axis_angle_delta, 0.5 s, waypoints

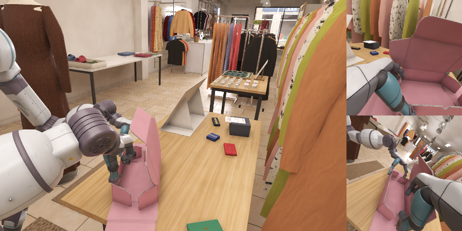R 737 -176 152, 10 11 -99, 23 97 13, 33, tips 24 21 138, 24 95 139, 8 54 93. L 734 78 70, 24 -64 -73, -96 -26 -10, 103, tips 22 9 153, 31 -111 155, 4 -117 154. Base. Camera 885 -743 581, 0 92 -38, 100 1 4

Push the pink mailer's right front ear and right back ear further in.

right position: -0.2 -1.2 -1.6; rotation: 0.88 0.14 0.46 32.5; gripper: 3.3; thumb: 0.0 0.0 0.1; index: 0.0 0.0 0.1; middle: 0.0 0.0 0.0
left position: -0.2 0.0 0.0; rotation: -0.32 -0.85 0.43 0.3; gripper: 10.0; thumb: 0.0 -0.1 0.0; index: -0.1 -0.2 0.0; middle: 0.1 0.4 0.1
base: 0.0 0.0 0.0
